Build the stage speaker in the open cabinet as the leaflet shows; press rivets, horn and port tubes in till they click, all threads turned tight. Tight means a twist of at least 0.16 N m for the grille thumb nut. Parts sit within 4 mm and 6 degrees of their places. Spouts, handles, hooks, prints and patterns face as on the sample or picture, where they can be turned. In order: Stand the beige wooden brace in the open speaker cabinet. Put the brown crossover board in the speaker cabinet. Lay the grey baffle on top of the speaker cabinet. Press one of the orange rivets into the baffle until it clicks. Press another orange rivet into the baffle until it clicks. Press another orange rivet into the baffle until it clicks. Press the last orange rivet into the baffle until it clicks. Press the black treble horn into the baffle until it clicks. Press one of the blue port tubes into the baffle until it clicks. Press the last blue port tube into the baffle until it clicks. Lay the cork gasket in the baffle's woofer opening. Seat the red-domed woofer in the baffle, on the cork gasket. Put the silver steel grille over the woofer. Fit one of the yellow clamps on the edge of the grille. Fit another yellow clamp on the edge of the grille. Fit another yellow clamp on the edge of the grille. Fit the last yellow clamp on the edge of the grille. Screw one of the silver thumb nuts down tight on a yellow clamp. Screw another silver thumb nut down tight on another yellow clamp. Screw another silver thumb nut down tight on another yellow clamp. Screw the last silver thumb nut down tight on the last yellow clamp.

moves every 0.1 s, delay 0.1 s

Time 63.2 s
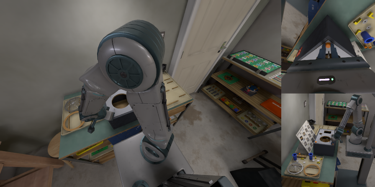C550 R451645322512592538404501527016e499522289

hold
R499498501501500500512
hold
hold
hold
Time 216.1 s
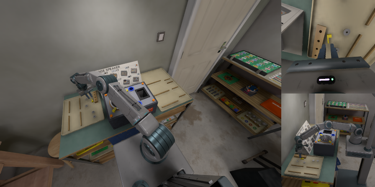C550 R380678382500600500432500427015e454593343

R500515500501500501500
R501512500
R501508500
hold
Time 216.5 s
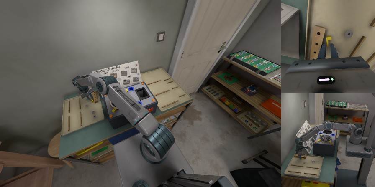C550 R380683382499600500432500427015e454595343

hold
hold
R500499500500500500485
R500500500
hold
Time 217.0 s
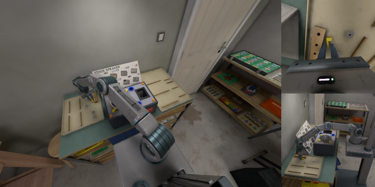C550 R380684382499600500432500427004e454595343

hold
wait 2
R500497500
R500494499
R500490497500502500500
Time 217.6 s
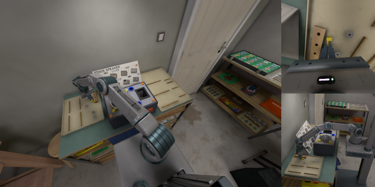C550 R380683382499600500432500427003e454594343

R500487494500504500500
R498487487500508500500
R497490479500512500500
R496494469500516500500
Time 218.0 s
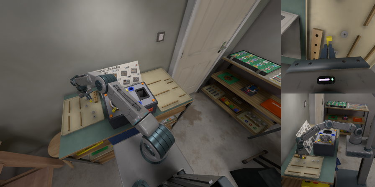C550 R380678377499600500424500434003e454588341

R495497461500519500500e499478488
R494499456500520501500e497478485
R494500456499519501500
R496503461499516500500
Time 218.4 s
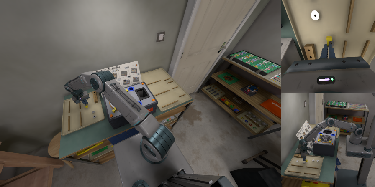C550 R378677360499600500410499457003e453579335

R496507469500513500500
R497511480500509500500
R499513489500506500500
R500511495
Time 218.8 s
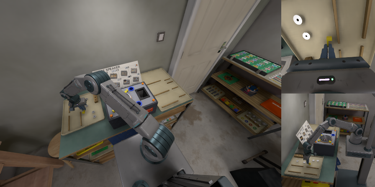C550 R377681351499600500404499470003e450578330

R500508499500500500512
hold
R501501500500500500500
hold
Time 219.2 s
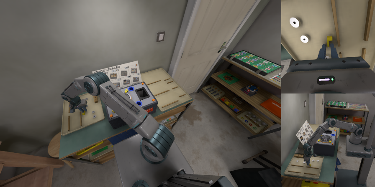C550 R377684350499600500404499471015e449579330

hold
hold
R500496501
R500492501500499500500
R500488500500497501500
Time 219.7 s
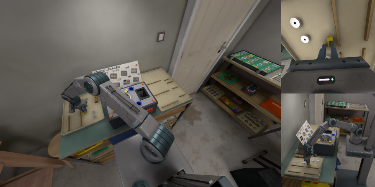C550 R377683350499600500404500471015e450578330

R500487500500494501528
R500488500500489502500
R500491500500485502500
R500495500501482502500
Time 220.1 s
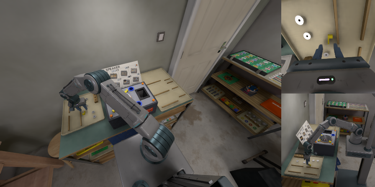C550 R377678351497600500408498460043e452575331

R499497501501481502500
R499498501502480503500
R499499501502480503500
R499499500503479503500
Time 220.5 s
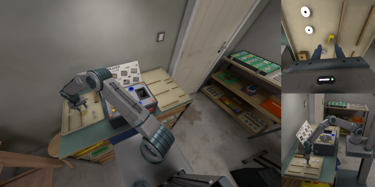C550 R376677351493600501423496437043e454573333

R499499500502480503500
R500500500502480504500
R500500500502480505500
R501500500502480505500
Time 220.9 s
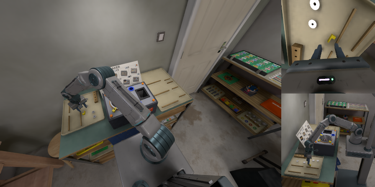C550 R376676351488599502444495417043e457572335

R500500499502480505500e513500513
R501500499502481506500
R502501498501481507500
R502500497501481508500
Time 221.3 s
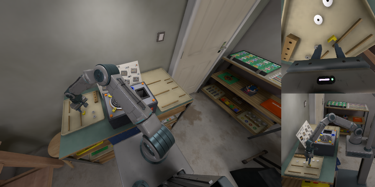C550 R376676351479598501470494405043e463572340

R503501497501481508500
R503500497501481509500
R503501497501482509500
R504500496501482510500
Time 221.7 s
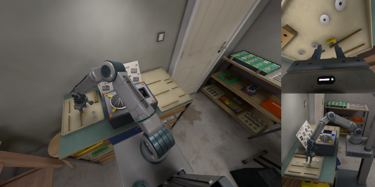C550 R377676350468595495497494400043e470572347

R504500495501483510500
R504500496501484510500
R503501496501486510500
R503500497501490508500
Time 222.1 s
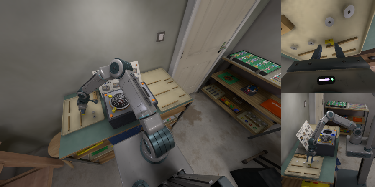C550 R379677348457590488521497402043e478576354

R502500498501493505500
R501500499
R500500500500499501500
hold
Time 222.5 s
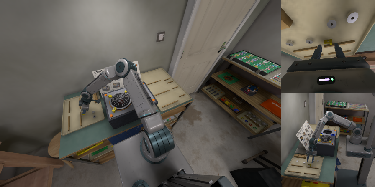C550 R379677347453587485530500404043e481577356

hold
R500500500
hold
hold
R501505500500501500500
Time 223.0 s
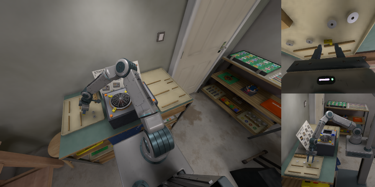C550 R379677347452587485529500404043e481577356

R501510499500503500500
R500515499
R499515499
R500512500
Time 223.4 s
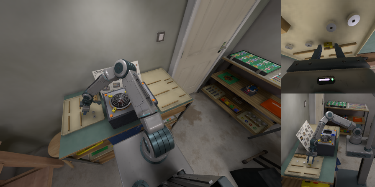C550 R379682347452587486527500404043e478578356

R501507500
R501503500
hold
hold
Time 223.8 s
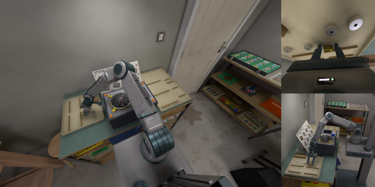C550 R380684347452587486527500404043e478579356

R500500500500500500460
R500500500500500500460
R500500500500500500468
hold
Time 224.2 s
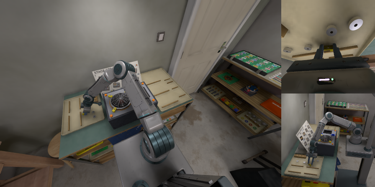C550 R380684347452587486527500404031e478579356

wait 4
R500497501
R501493500
R503486500501500497500
R507480499502500494500
R512474498504499489500
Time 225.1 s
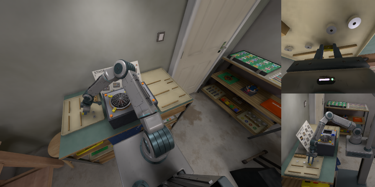C550 R380680347454588487527500404031e478575354

R519471496505499485500
R526468496507498483500e501468480
R532467496507498481500
R538465497507498480500
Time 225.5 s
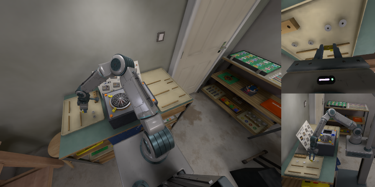C550 R389668346473596494529502404031e479562346

R541464496507499480500
R545464495507499480500
R547465496507498480500
R549466497506498480500
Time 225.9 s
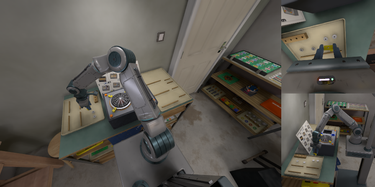C550 R406654344500600504532504405031e482549336

R551467497506499479500
R553469498507499479500
R553471498507498480500e512481480
R554474498507498480500e512483483
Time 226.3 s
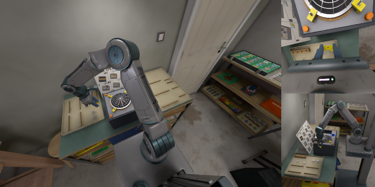C550 R427641343527595514535504406031e487540327

R554476499506499479500
R554480499506499479500
R553484499506499480500
R552488500507499480500
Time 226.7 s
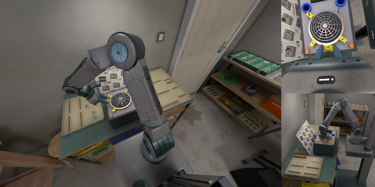C550 R448632343551583523538503408031e492534320

R552492501507499480500
R549497501506499480500
R546502501506499481500
R537507501505499484500
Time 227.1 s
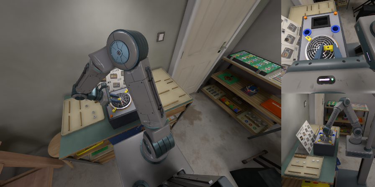C550 R469629344571563531540501408031e491533318

R528510501504499488500
R517510500502500493500
R508508499501500496500
R502505500
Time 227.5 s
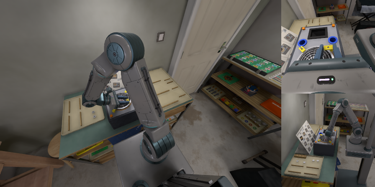C550 R479633344579551535541500409031e488536321

hold
hold
hold
hold
R505501501
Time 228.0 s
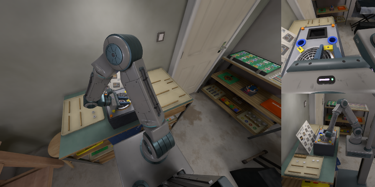C550 R479634344579550535541500409031e488536322

R510503502
R513504503500499500500
R512504502499499501500e508499502
R508504501
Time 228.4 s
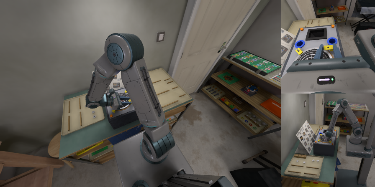C550 R483635345579550536541500409031e490536322

R503503501
R500504501
R500506500501500500500
R501507500505500502500
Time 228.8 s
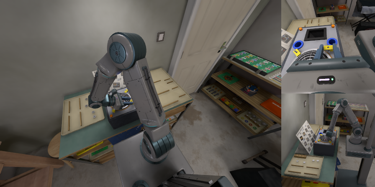C550 R484637345579551535541499409031e490536323

R500507499509500504500
R500506499511500505500
R500505499510500505510
R501503499506500503505
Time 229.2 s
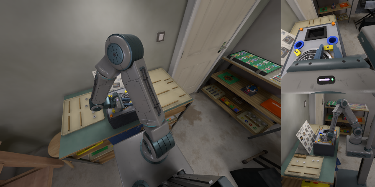C550 R484639345576550541541513410031e488536322

hold
hold
R500500501500500500500
hold
R500500500
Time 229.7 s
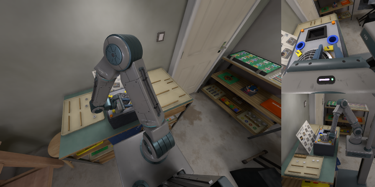C550 R484640345575550543541517410036e488536322

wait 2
R499496499
R498492499
R497487498500501501500
R498484498501503503492
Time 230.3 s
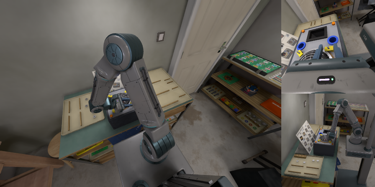C550 R483637344575550543540517410036e489535320

R500484498501507506500
R502487499501510509500
R503494499502512511500
R503499499502514513500
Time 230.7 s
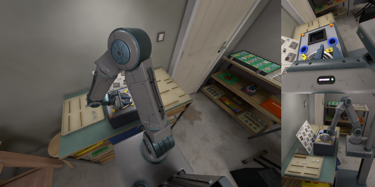C550 R484632344574558535527522406028e495530314

R503501499502515513500
R503501500503515514500
R502502500503515514500
R501502499503515514500
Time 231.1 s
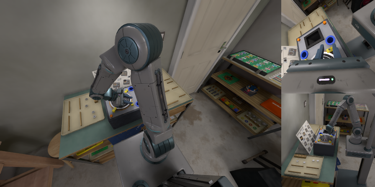C550 R485633344567571522501528404028e502526310

R501501499502515513500
R501501499503515513500
R500501500503515513500
R500501499503515514500
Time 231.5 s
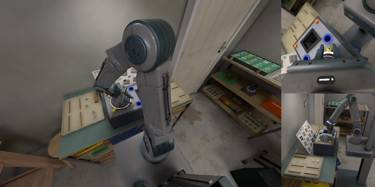C550 R485633343556582512476530408028e507524305

R500501500502515514500
R500501500502515513500
R499502500502515513500
R499502500503515514500
